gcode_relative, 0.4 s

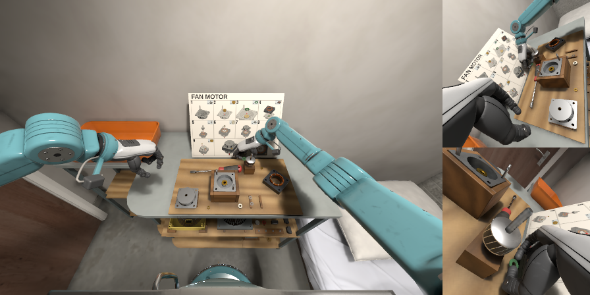R 584 -108 19, 0 0 -100, 13 99 0, 6, tips 18 31 107, 19 61 108, 7 44 64. L 398 207 202, 0 0 -100, -77 64 0, 12, tips 15 -27 125, 15 -66 126, 6 -43 74. Base. Head 0 47. Camera 143 0 575, 68 0 -73, 0 -100 0

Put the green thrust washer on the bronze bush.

T1 G91 G1 X-3.1 Y2.6 Z47.5 A0.0 B0.0 C0.0 S0.0
T2 G91 G1 X0.0 Y0.0 Z0.0 A0.0 B0.0 C0.0 S12.8
